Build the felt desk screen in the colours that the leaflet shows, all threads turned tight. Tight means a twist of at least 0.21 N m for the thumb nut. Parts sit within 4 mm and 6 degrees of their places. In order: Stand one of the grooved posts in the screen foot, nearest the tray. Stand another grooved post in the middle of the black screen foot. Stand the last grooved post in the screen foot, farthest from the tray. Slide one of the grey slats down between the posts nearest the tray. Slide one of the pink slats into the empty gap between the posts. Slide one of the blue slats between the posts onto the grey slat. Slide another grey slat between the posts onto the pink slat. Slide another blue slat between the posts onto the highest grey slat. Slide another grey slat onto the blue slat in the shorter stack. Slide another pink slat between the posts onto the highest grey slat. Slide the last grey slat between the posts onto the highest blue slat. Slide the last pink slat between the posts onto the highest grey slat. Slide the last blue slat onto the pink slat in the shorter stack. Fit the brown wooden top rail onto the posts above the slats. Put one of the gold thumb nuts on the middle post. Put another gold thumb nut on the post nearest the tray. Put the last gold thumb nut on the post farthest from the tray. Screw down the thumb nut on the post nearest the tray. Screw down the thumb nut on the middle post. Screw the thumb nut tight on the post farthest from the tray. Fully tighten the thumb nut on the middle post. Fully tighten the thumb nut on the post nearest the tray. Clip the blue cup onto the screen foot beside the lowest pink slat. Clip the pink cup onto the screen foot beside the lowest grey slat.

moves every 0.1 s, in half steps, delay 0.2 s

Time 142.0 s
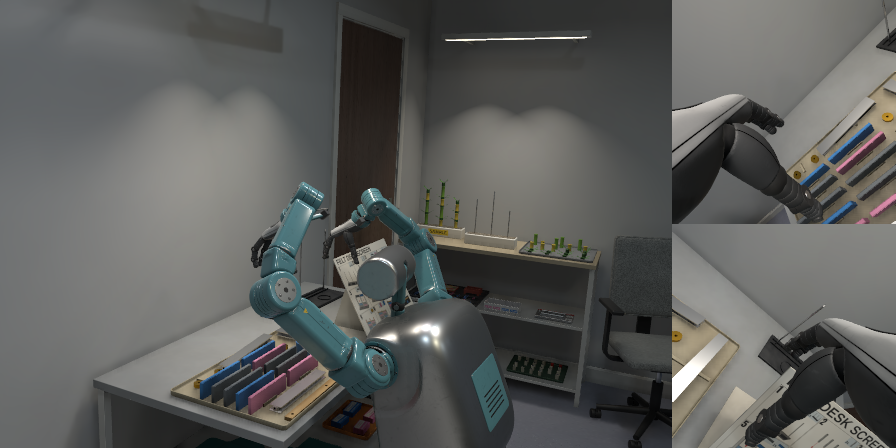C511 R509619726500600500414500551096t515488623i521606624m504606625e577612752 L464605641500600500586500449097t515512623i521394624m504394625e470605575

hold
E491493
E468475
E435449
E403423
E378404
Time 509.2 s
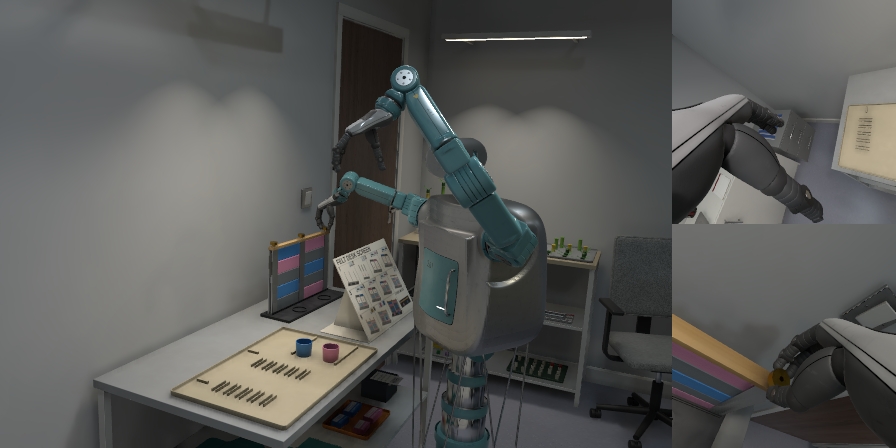C511 R493618852500600500442500581019t513531624i523565624m503566623e578587819 L516533606500600500593500536097t515512623i521394624m504394625e578538586

R498502501500596500500
R499502503500594500500
R499502503500588500500
R500502500500556500500
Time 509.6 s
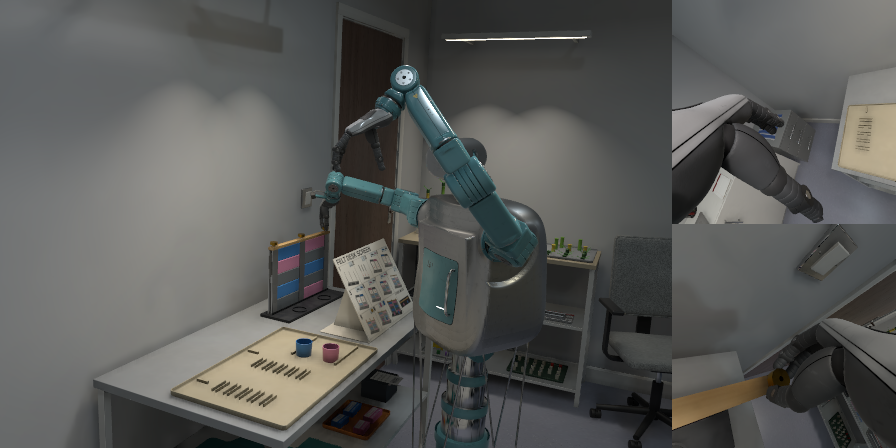C511 R493618852500600500499500600019t513531624i523565624m503566623e563584817 L516533606500600500593500536097t515512623i521394624m504394625e578538586

R500502500500522500500
hold
hold
Rt501510497i499495499m500495498
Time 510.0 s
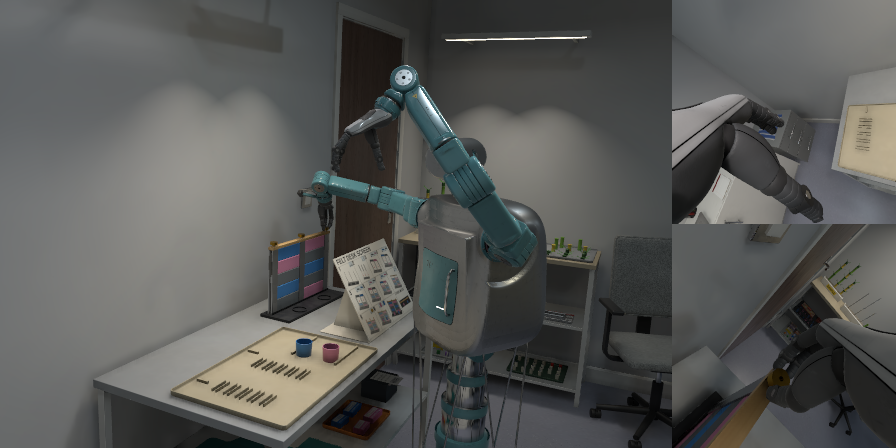C511 R493618852499600500533500594019t513531624i523565624m504566623e556583816 L516533606500600500593500536097t515512623i521394624m504394625e578538586

R502500499t500503499i500498499m500498499
R503490501t500499500i500501500m500501500
R503476501t500499500i500501500m500501500
R508458497t500499500i500502500m500502500
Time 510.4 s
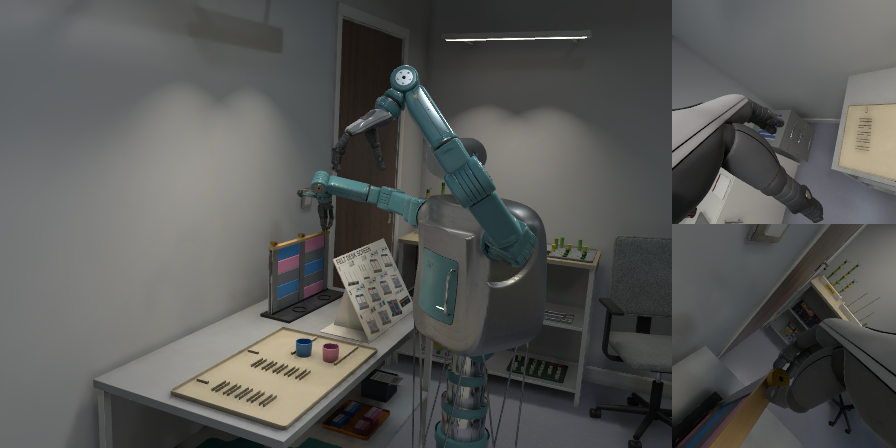C511 R493617852500600500533500594022t513529624i523566624m503566623e556583816 L516533606500600500593500536097t515512623i521394624m504394625e578538586

R516452492t500498500i500503500m500503500
R527464486t501489500i500509501m500509502e521492505
R536476483i499508501e537478509
R540482480i499505501m501505502e544466509
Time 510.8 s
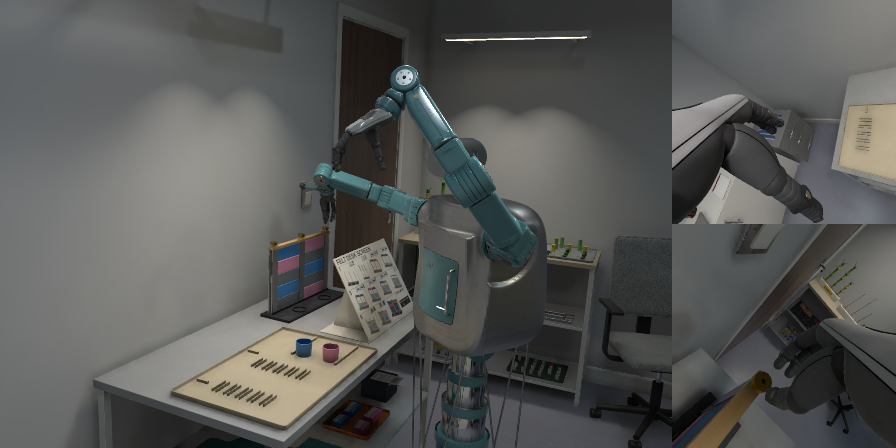C511 R497609850499600500532500595033t514524624i523572625m503572624e558582816 L516533606500600500593500536097t515512623i521394624m504394625e578538586

R534484482e538468506
R523486484499500498500t501499500i499500500e526474502
R513492491
hold
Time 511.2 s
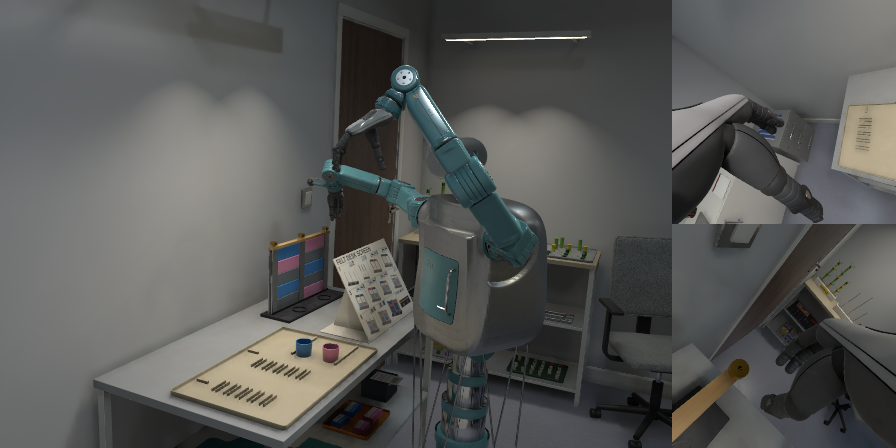C511 R503606847500600500532500595041t514519624i522575625m504575625e566575818 L516533606500600500593500536097t515512623i521394624m504394625e578538586

hold
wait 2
B500500501
B502501509
B506503523
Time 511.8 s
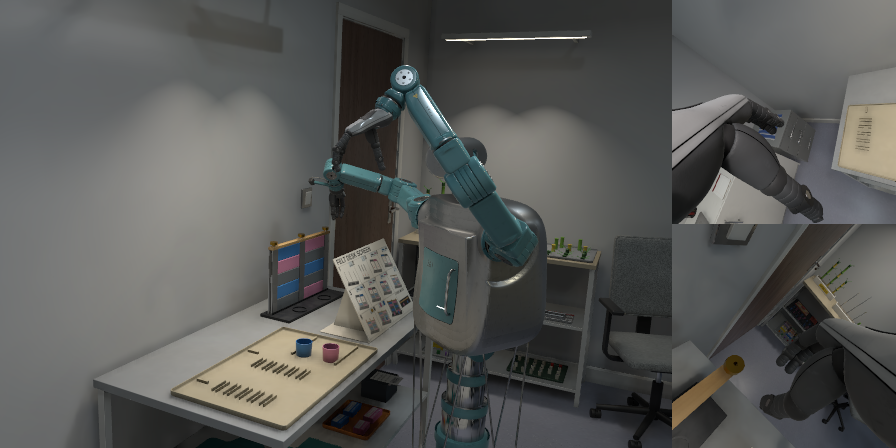C511 R504605847500600500532500595041t515518624i521575625m504575625e566575818 L516533606500600500593500536097t515512623i521394624m504394625e578538586

B510505538
B513507551
B515508561
B516509567
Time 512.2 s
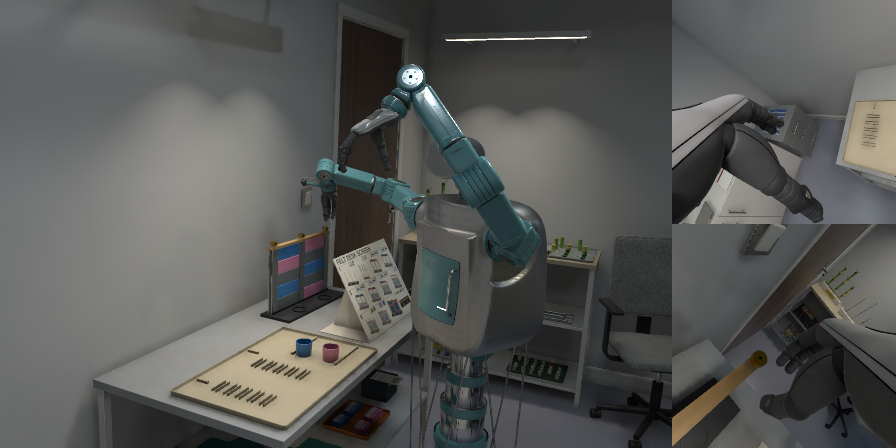C511 R485605831500600500522500598041t515519624i521575625m504575625e550575809 L523533593500600500589500546097t515512623i521394624m504394625e587538580

B516509568
B515509565
B514508559
B512506549
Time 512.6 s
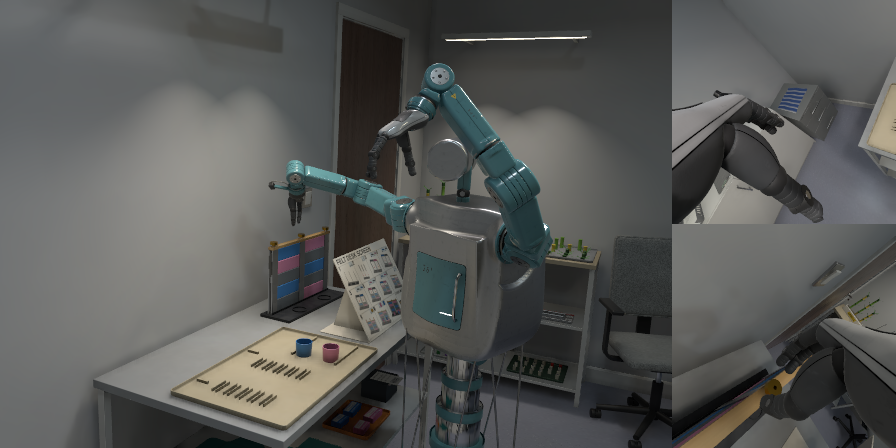C511 R457605800500600500504500600041t515519624i521575625m504575625e523575787 L538533573500600500579500561097t515512623i521394624m504394625e605538571

B508504535
B504503519
hold
hold
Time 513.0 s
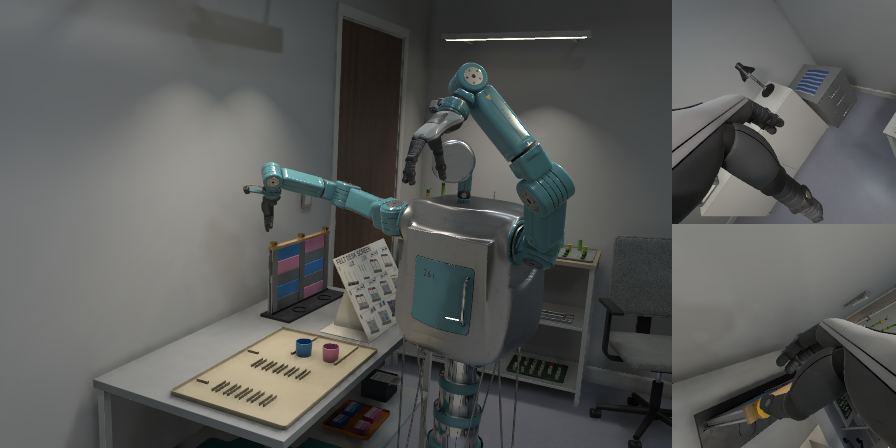C511 R440605773500600500490500600041t515519624i521575625m504575625e509575773 L551533559500600500570500571097t515512623i521394624m504394625e616538567

hold
hold
hold
hold
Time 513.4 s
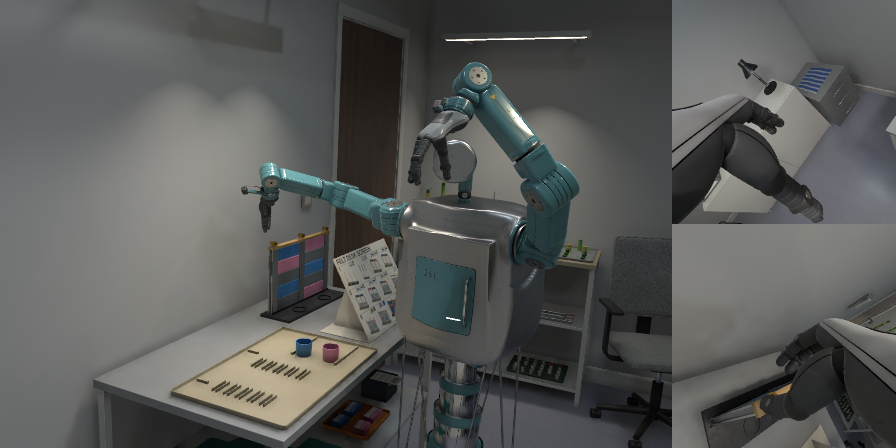C511 R441605774500600500490500600041t515519624i521575625m504575625e510575773 L551533560500600500570500571097t515512623i521394624m504394625e616538567

hold
hold
E493498
E471491
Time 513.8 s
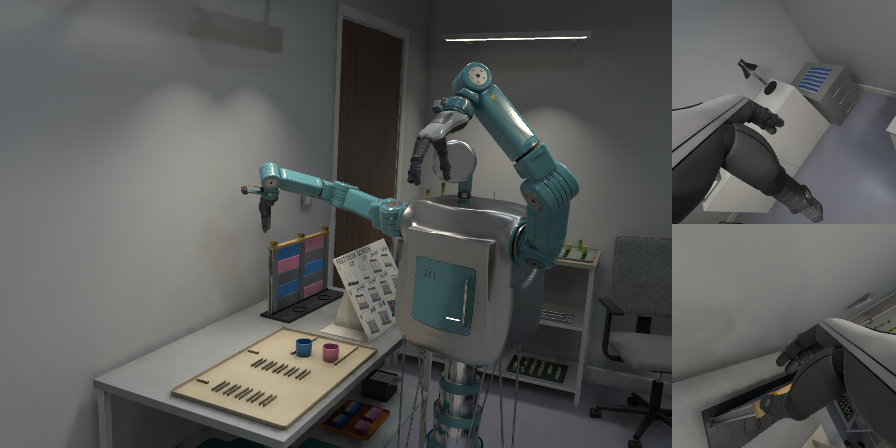C511 R441605774500600500490500600041t515519624i521575625m504575625e510575773 L552533560500600500570500571097t515512623i521394624m504394625e616538567

E444482
E426476
E430478
E454485
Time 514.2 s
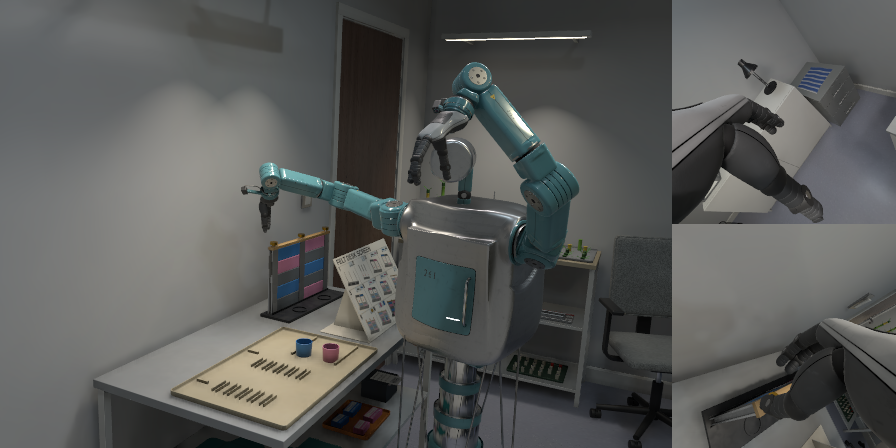C511 R441605774500600500490500600041t515519624i521575625m504575625e510575773 L552533560500600500570500571097t515512623i521394624m504394625e616538567

hold
hold
hold
hold
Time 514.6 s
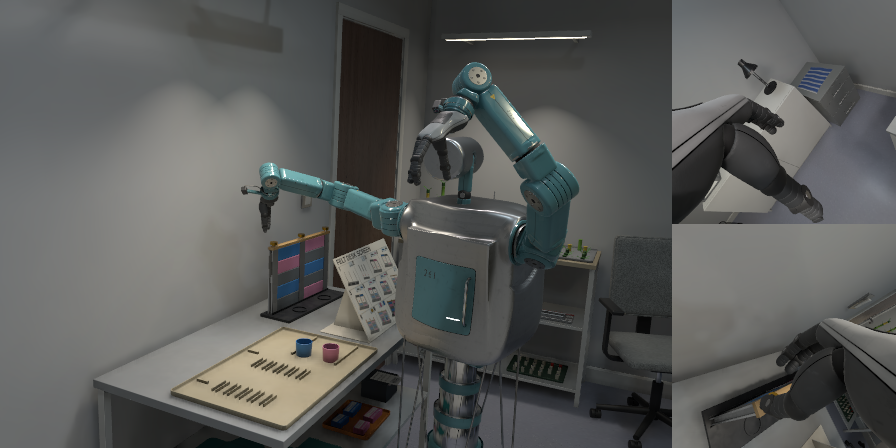C511 R441605774500600500490500600041t515519624i521575625m504575625e510575773 L552533560500600500570500571097t515512623i521394624m504394625e616538567

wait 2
R494494497500490500500
R485488495500476500500e508482502
R472480491500456500500e514468504
R463470487500438500500
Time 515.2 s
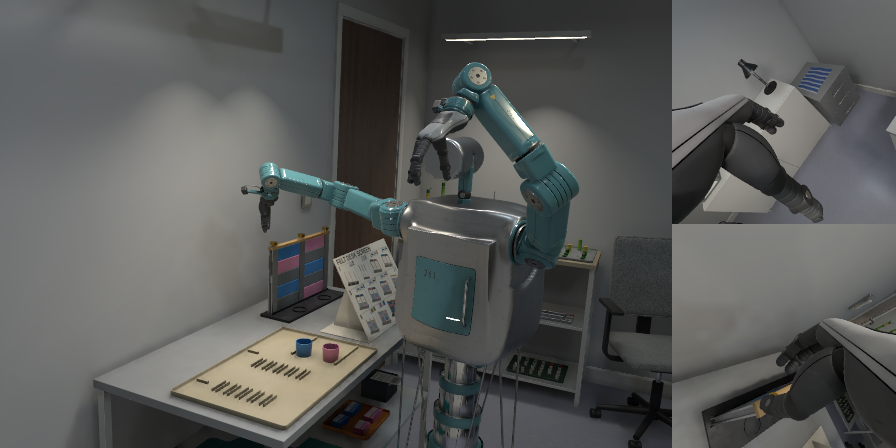C511 R439604773500600500482500598041t515519624i521575625m504575625e510573773 L552533560500600500570500571097t515512623i521394624m504394625e616538567

R462466485500424500500
R464470486498416501500
R472474488498414501500
R484478493498414501500
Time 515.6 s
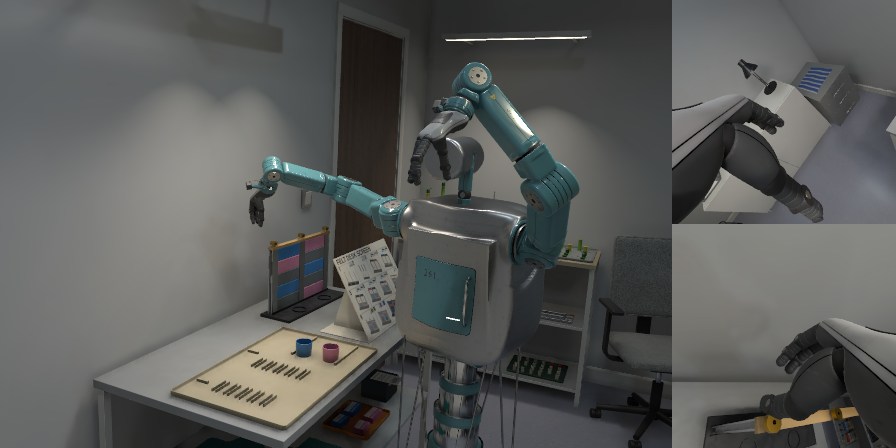C511 R431598770501600500435501576041t515519624i521575625m504575625e514570775 L552533560500600500570500571097t515512623i521394624m504394625e616538567

R499486494498414501500
R510492497499414503500
R521498500501412502500
R529502502500412500500
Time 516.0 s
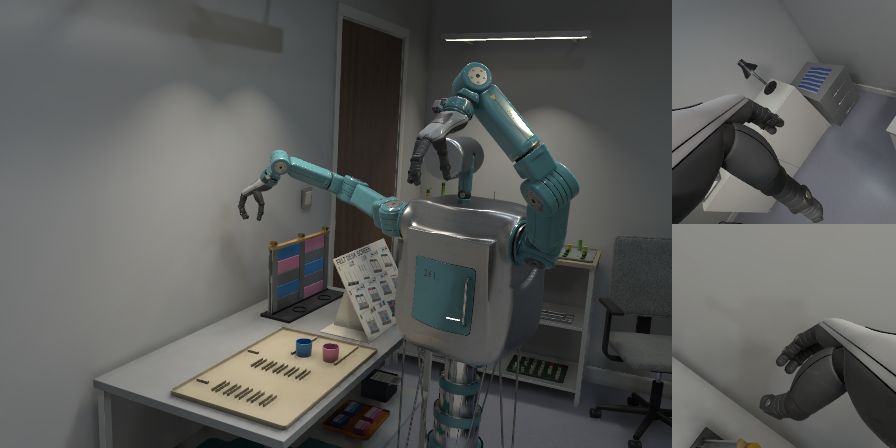C511 R430595769501600500405501531041t515519624i521575625m504575625e520572779 L552533560500600500570500571097t515512623i521394624m504394625e616538567

R532508505500414500500e506532506
R534514508500414500500
R535524510500412500500
R537530513500412500500
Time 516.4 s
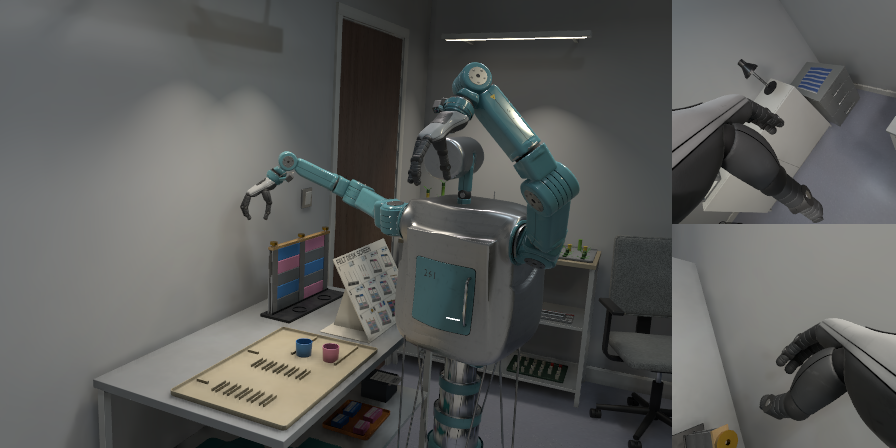C511 R436596769500600500405500468041t515519624i521575625m504575625e523578780 L552533560500600500570500571097t515512623i521394624m504394625e616538567

R539538517500412500500
R539546519502416499500
R533546518503426501500
R527544515500442500500
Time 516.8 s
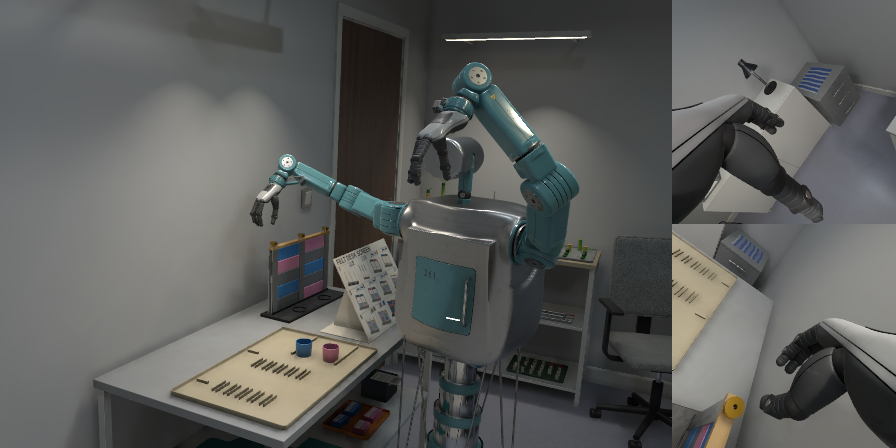C511 R445604773500600499449499414041t515519624i521575625m504575625e518580778 L552533560500600500570500571097t515512623i521394624m504394625e616538567

R517538509500466500500
R506532503502486499500
R501520502
hold
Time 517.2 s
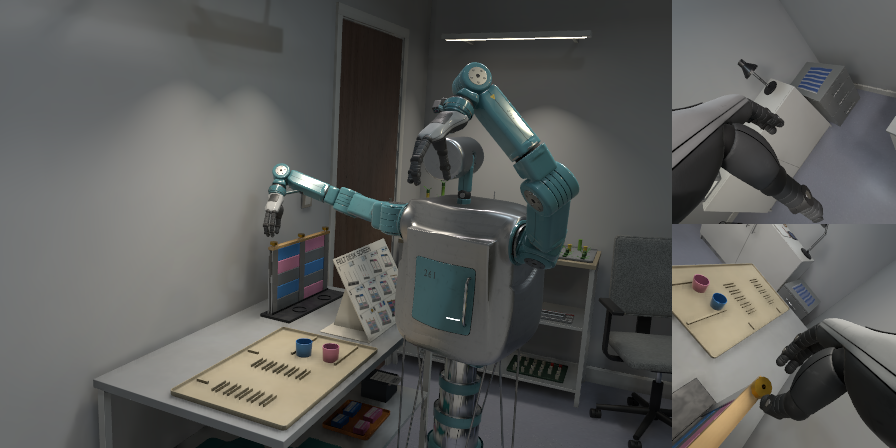C511 R449611775499600499475499403041t515519624i521575625m504575625e515582777 L552533560500600500570500571097t515512623i521394624m504394625e616538567

hold
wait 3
R501500502
hold
hold
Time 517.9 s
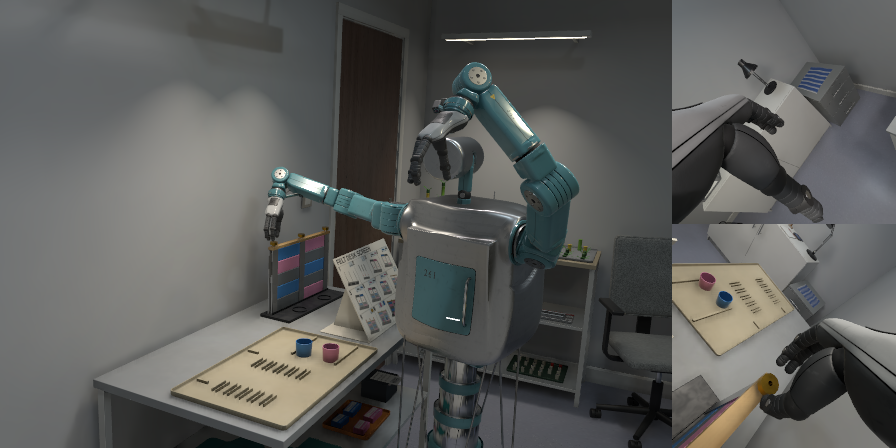C511 R449613775500600500476500403041t515519624i521575625m504575625e515582777 L552533560500600500570500571097t515512623i521394624m504394625e616538567

hold
R500502500500496500500t500501500
R500506500500490500500t501509499i500495500m500498500
R500512500500482500500t500502500i500498500
R499516498500474500500t500507499i500496500m500498500
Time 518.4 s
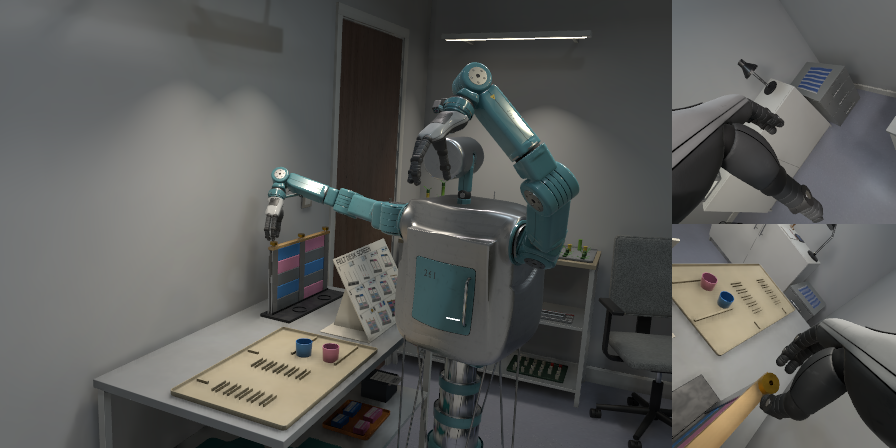C511 R449614775500600500480500402036t516522624i521573625m504574625e514582776 L552533560500600500570500571097t515512623i521394624m504394625e616538567

R499518498500470500500t501515497i500490498m500494499
R500518500500472500500t500498500i500501500m500499500
R500514500500480500500i500503500
R500510500500486500500t499490502i500506501
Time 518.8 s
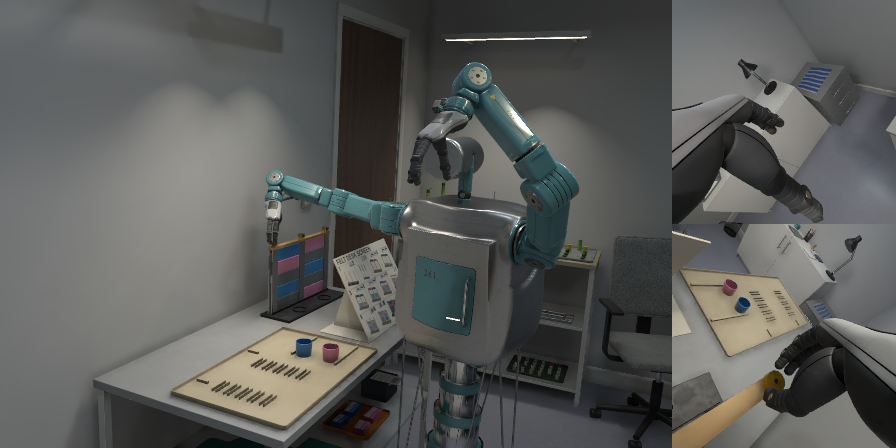C511 R449617775500600500499500400023t516530623i521567624m504570625e508581773 L552533560500600500570500571097t515512623i521394624m504394625e616538567

hold
Rt500499500
hold
Ri500499500
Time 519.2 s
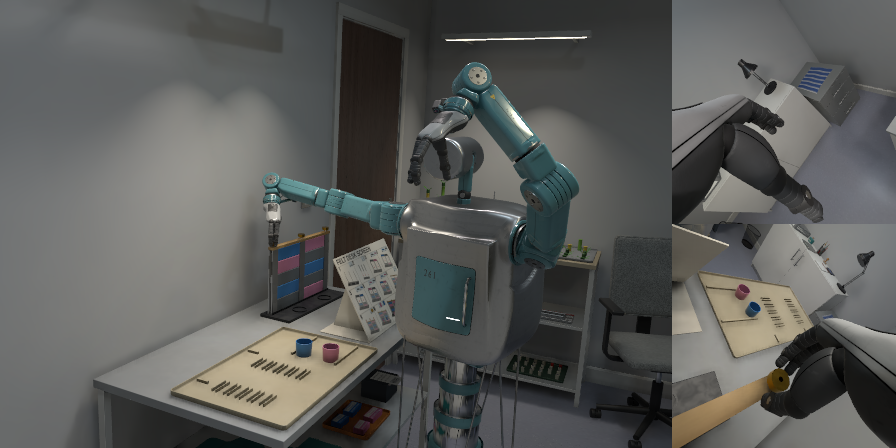C511 R449619775500600500505500400036t515522624i521573625m504572625e506581772 L552533560500600500570500571097t515512623i521394624m504394625e616538567

Rt500503500i500497500m500498500
Rt500504500i500495500m500496500
R499500498i500495500m500496500
R499500498500502500500t500504500i500495500m500496500
R500500500500504500500t500503500i500495500m500496500
R500500500500506500500t500503500i500495500m500496500
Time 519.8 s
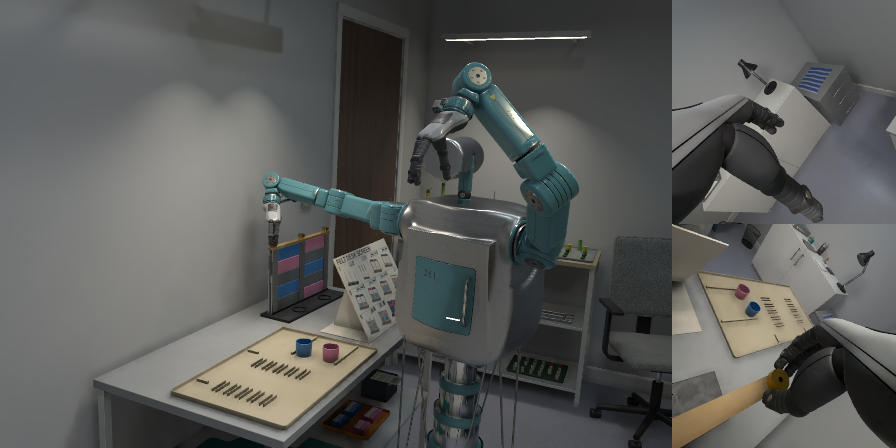C511 R449619775500600500504500400026t515526624i521567625m504568625e507581772 L552533560500600500570500571097t515512623i521394624m504394625e616538567

R500500500500512500500t500503500i500499500m500496500
R500500500500522500500t500504500i500501500m500495500
R501500502500534500500t500502500i500497499m500499500
R501502502500560500500t501507498i499492498m500498499
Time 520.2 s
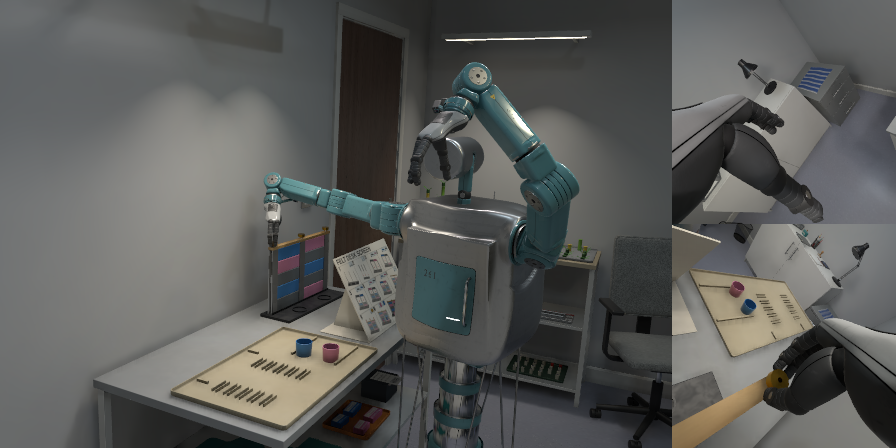C511 R449618775500600500492500400022t515528624i521566626m504565626e510582774 L552533560500600500570500571097t515512623i521394624m504394625e616538567

R501502502500586500500t501513496i499488497m500496498
R501500502500600500500t501514496i499488497m500495498
R501500502500604500500t501514496i499487497m500494498
R500502500499602503500e591496522
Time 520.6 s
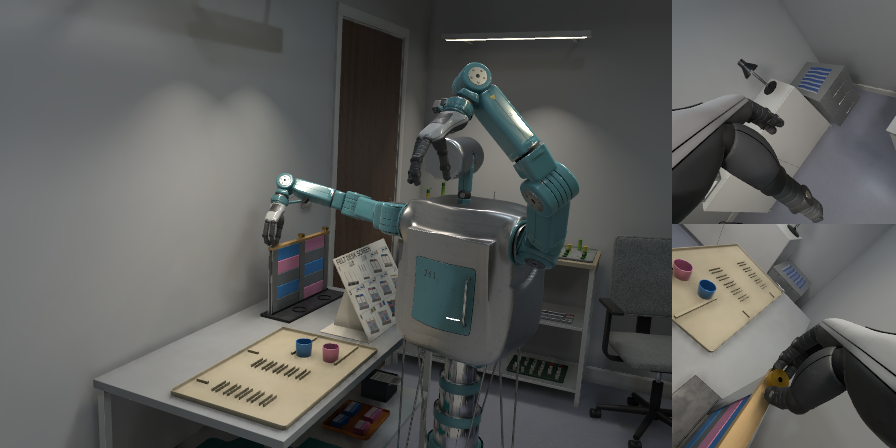C511 R449619775501600501435501424020t515530624i521564626m504565625e527585782 L552533560500600500570500571097t515512623i521394624m504394625e616538567

R501500502499602503500i499488496
R501500502500600500500t502514496
R501502502500598500500e533454502
R503502501500596500500e511468499
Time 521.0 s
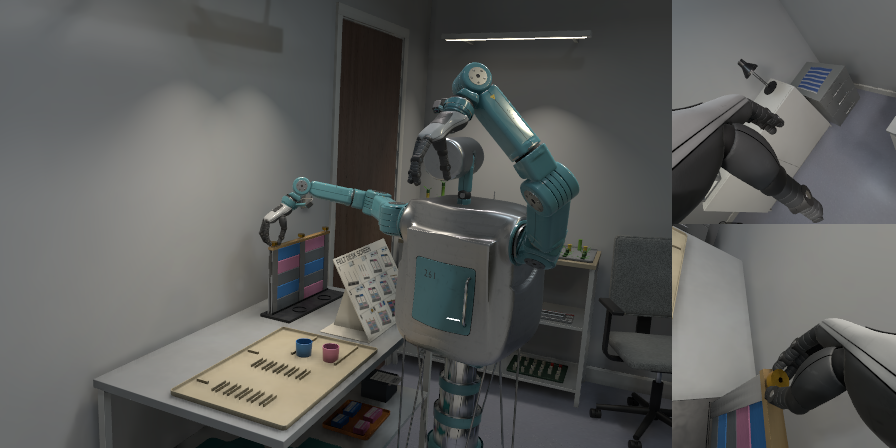C511 R449619774500600500402500478019t515530624i521564626m504564625e543580785 L552533560500600500570500571097t515512623i521394624m504394625e616538567

R501500502500598500500
R501500502502604499500e461472492
R501500502502612499500
R501500502502618499500
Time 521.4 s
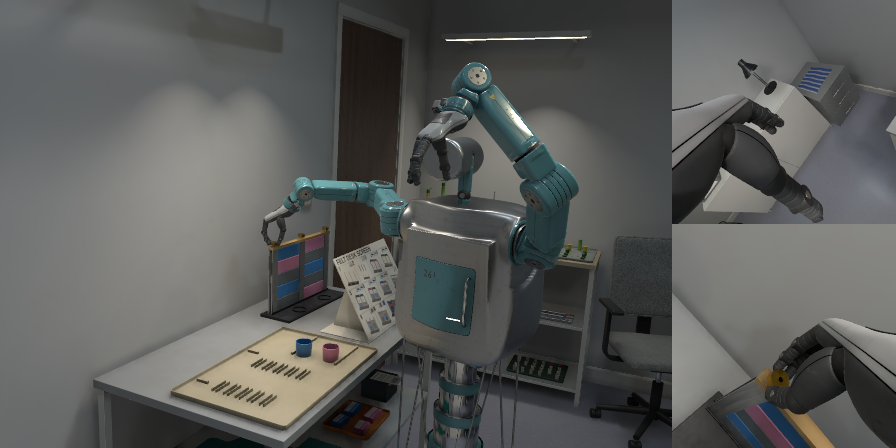C511 R449619774500600500412501548019t515530624i521564626m504565625e541573784 L551533560500600500570500571097t515512623i521394624m504394625e616538567

R501500502502620499500
R501500502502620499500e396492463
R501500502503620498500e399476452
R500500500503616498500e408468444
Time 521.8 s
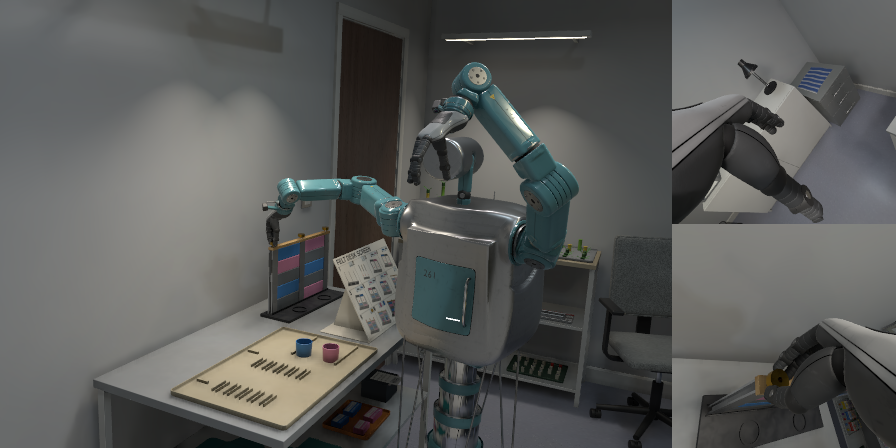C511 R448619775500600499490501599019t516530624i521564625m504564625e522570779 L551533560500600500570500571097t515512623i521394624m504394625e616538567

R502500499502612499500e420478444
R502500499500602500500e435490450
R500500500500588500500e445488453
R500500500502574499500e455484454
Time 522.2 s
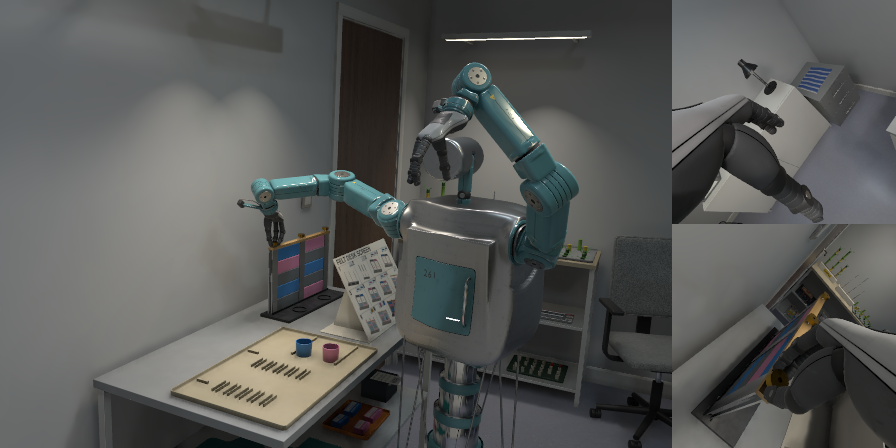C511 R448619775500600500557500582019t516529624i521564625m504564625e504565768 L551533560500600500570500571097t515512623i521394624m504394625e616538567

R502500499502546499500
R500500500501518502500
hold
R500498500500498500500
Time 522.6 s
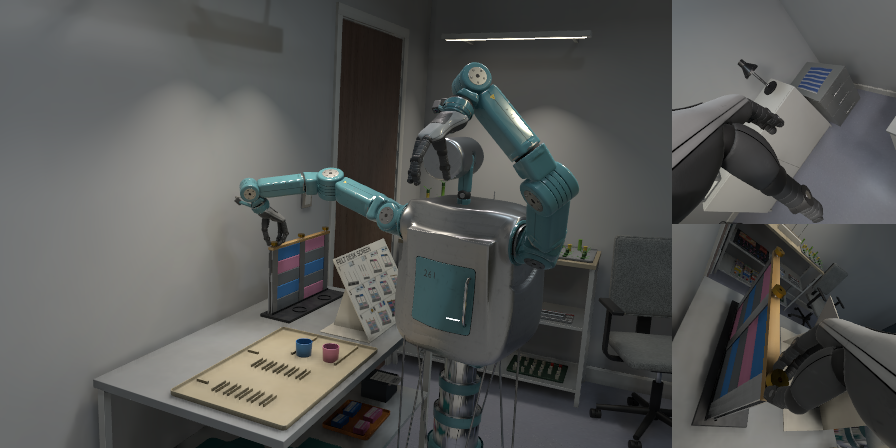C511 R448619775500600500583500556019t516529624i521564625m504564625e498564762 L551533560500600500570500571097t515512623i521394624m504394625e616538567

hold
hold
Rt500511497i500491497m500496498e502488496
R500500500500498500500t500504499i500496499m500498499
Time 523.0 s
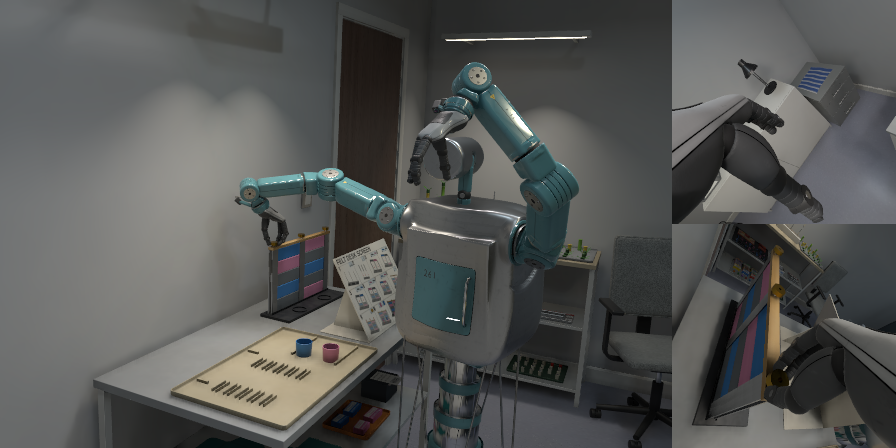C511 R448619775500600500582500557019t516529624i521564625m504564625e498564762 L552533560500600500570500571097t515512623i521394624m504394625e616538567

R500498500500494500500t500499500i500501500m500501500e502484496
R500498500500490500500t500499500m500501500e504480495
R500498500500478500500t500498500i500502500m500502500e510466494
R502498499500462500500t500498500i500502500m500503500e517448490
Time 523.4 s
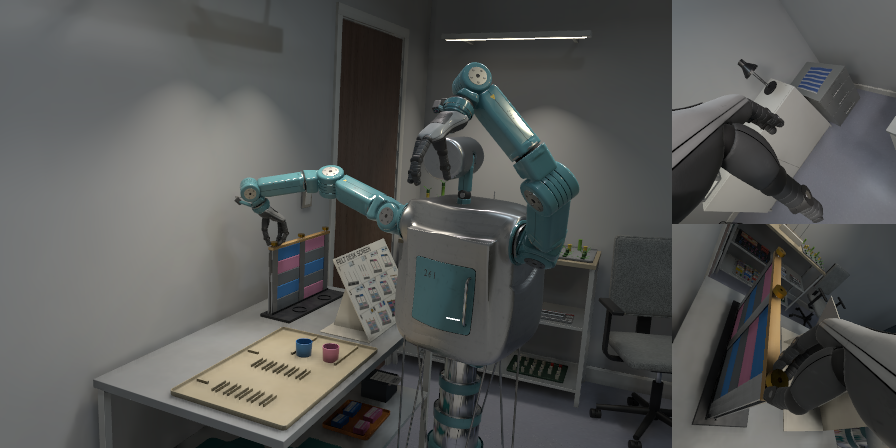C511 R448618775500600500580500560022t516528624i521565626m504565625e499560761 L552533560500600500570500571097t515512623i521394624m504394625e616538567

R502498499500438500500t500495500i500505500m500506500e532436496
R502498499500418500500t499494500i500506500m500506500
R502498499498406501500
R500500500498400501500e570464529
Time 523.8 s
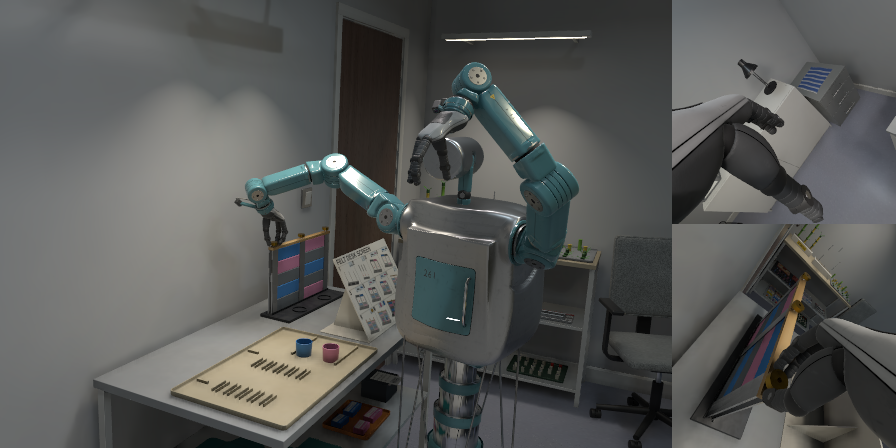C511 R448618775500600500540500592033t516523624i521571626m504571625e505549760 L552533560500600500570500571097t515512623i521394624m504394625e616538567

R500500500500396500500t500499500
R502500499500394500500
R503500498500392500500
R502500499498392501500
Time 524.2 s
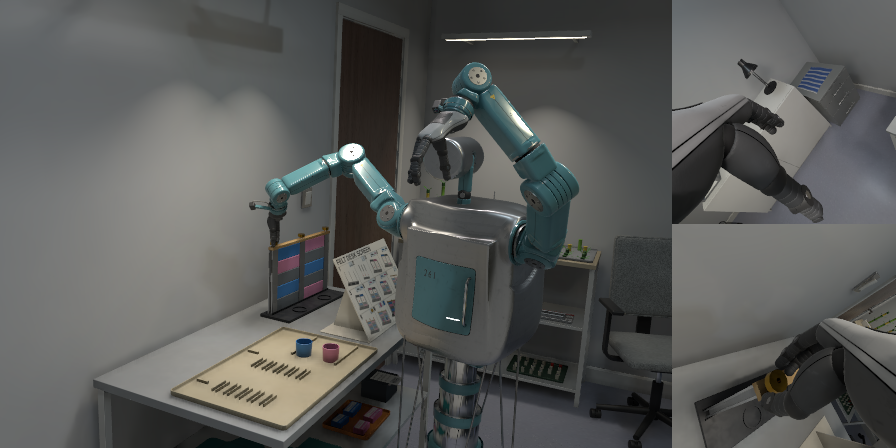C511 R448618775500600500474500597036t515521624i521572626m504572625e521542766 L552533560500600500570500571097t515512623i521394624m504394625e616538567

R502500499498396501500
R500500500498402501500
R500500500500410500500
R498498501501418502500e542560538
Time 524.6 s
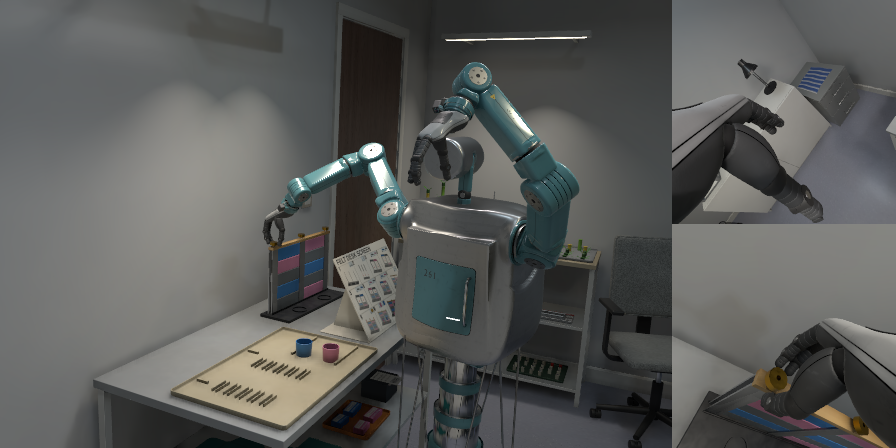C511 R449618774500600500411500545036t515521624i521572626m504572625e537543773 L552533560500600500570500571097t515512623i521394624m504394625e616538567

R498498501500420500500e534592547
R501500502500420500500
R501502502500418500500
R500500500502416499500
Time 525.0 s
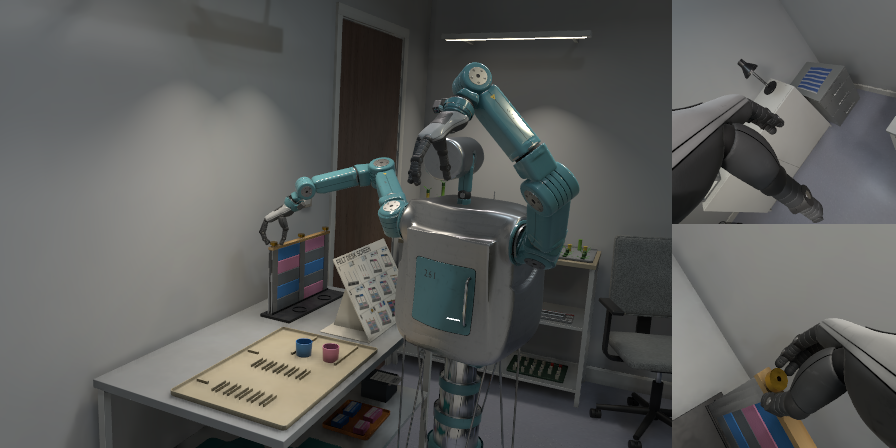C511 R449618775500600500401500488036t515521624i521572626m504572625e544560782 L552533560500600500570500571097t515512623i521394624m504394625e616538567

R499500498502412499500
R498500501501408502500
R499500503501404502500
R499500503500404500500
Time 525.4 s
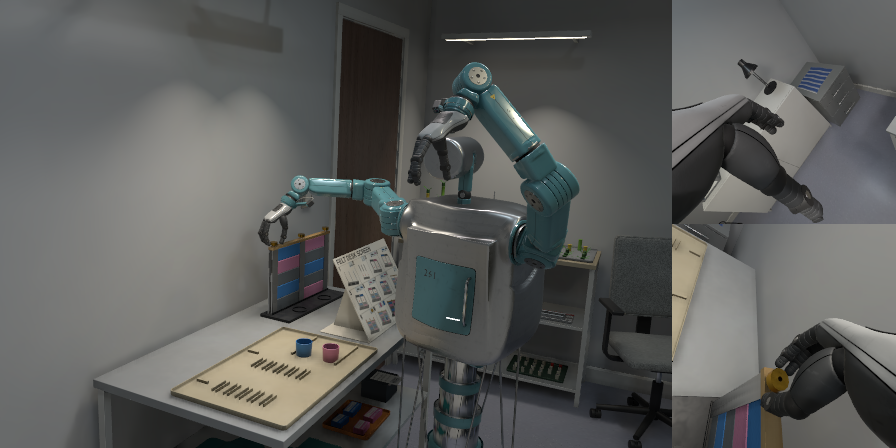C511 R449618775499600499428499431036t515521624i521572626m504572625e536575784 L552533560500600500570500571097t515512623i521394624m504394625e616538567

R500500500502426499500
R500502500502454499500
R501502502502480499500
R501502502502494499500
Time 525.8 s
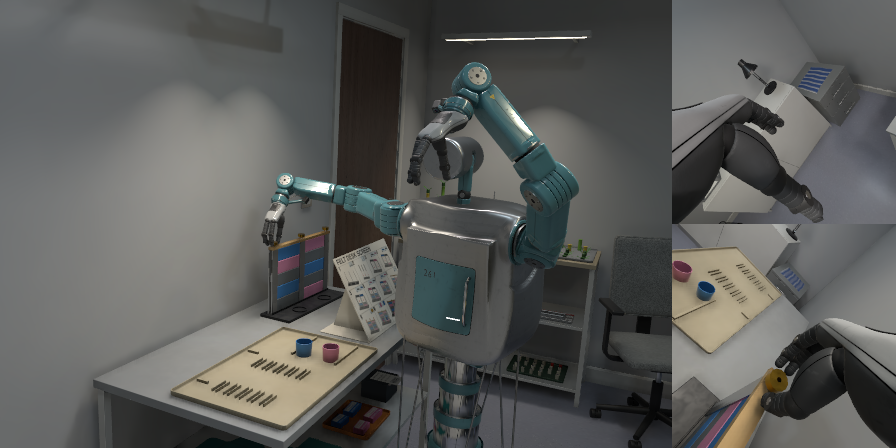C511 R449618775500600499467499406036t515521624i521572626m504572625e521579780 L551533560500600500570500571097t515512623i521394624m504394625e616538567

hold
hold
Rt500502500i500498500m501498500
R500500500500502500500t500505500i500494500m501495500
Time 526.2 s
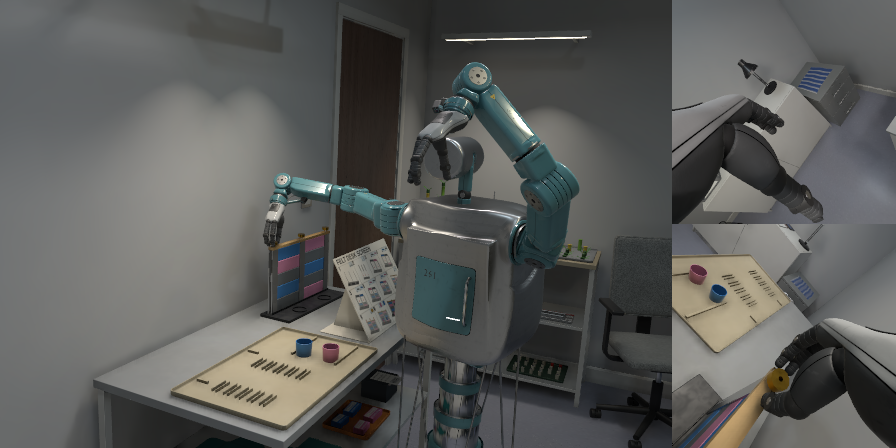C511 R449619775500600500468500405036t515521624i521572626m504572625e520578779 L552533560500600500570500571097t515512623i521394624m504394625e616538567

hold
R500500500500504500500t500504500i500494500m500495500
R500500500500508500500t500504500i500499500m500495500
R501500502500512500500m500495500
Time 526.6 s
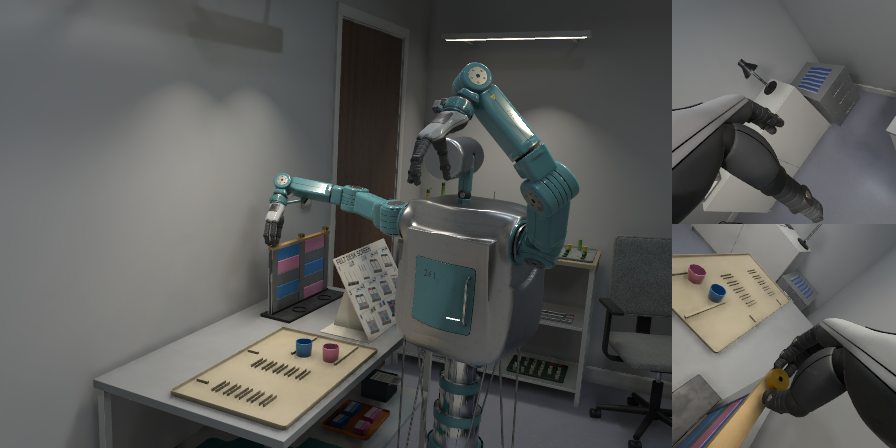C511 R449619775500600500466500406026t515526624i521567626m504567625e520578779 L552533560500600500570500571097t515512623i521394624m504394625e616538567

R501500502500520500500t500504500m500499500
R501500502500534500500t500504500
R501500502500562500500t500499500i500498499m500498499
R502500499500588500500t500504499i499495499m500496499
